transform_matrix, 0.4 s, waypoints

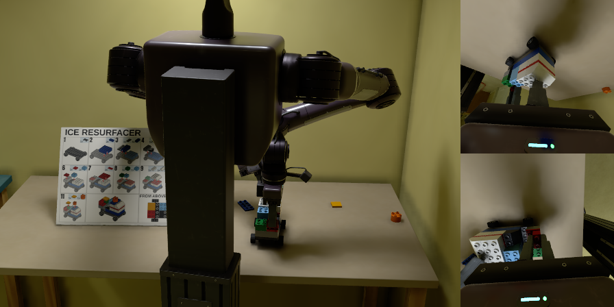R 217 -114 88, 0 0 -100, -100 -7 0, 15. L 329 -83 115, -38 -44 -82, 76 -65 0, 0. Base. Camera -1221 -322 852, 91 21 -36, 22 -97 0
right matrix: 0.072 -0.997 -0.001 0.217 -0.997 -0.072 -0.001 -0.114 0.001 0.001 -1.000 0.088; gripper: 0.015
left matrix: 0.534 0.758 -0.375 0.329 0.616 -0.653 -0.441 -0.083 -0.579 0.004 -0.815 0.115; gripper: 0.000
base: 0.000 0.000 0.000

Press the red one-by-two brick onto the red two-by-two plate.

right matrix: 0.072 -0.997 -0.001 0.220 -0.997 -0.072 0.000 -0.113 0.000 0.001 -1.000 0.086; gripper: 0.000
left matrix: 0.536 0.757 -0.374 0.328 0.620 -0.653 -0.434 -0.082 -0.573 0.000 -0.820 0.112; gripper: 0.001
